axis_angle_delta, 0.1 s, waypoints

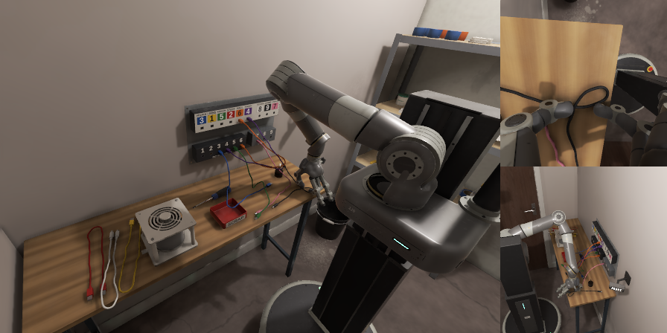R -160 -407 829, 0 3 -100, -2 100 3, 32, tips 0 -29 158, 30 124 157, 0 26 160, -30 125 157. Base. Camera 658 162 1562, -52 -66 -55, -81 58 7

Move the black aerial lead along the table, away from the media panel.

position: 0.0 0.0 1.7; gripper: 3.0; thumb: 0.0 0.1 0.0; index: 0.0 -0.1 0.1; middle: 0.0 0.0 0.0; ring: 0.0 0.0 0.0
base: 0.1 0.0 0.0
